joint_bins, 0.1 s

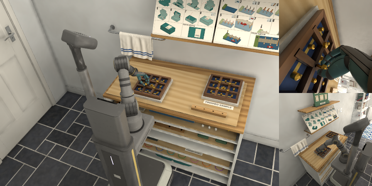R joints -34 25 -2 111 -53 62 75, 429 77 73, -28 -51 -81, 92 -39 -8, 14, tips 12 25 104, 18 50 105, 4 53 105. Torso joints 447. Base. Camera -837 -626 1341, 63 38 -68, 43 -90 -11

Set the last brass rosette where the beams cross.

124 134 127 124 125 135 130 2 128 128 128 128 128 128 128 128 128 128 128 128 128
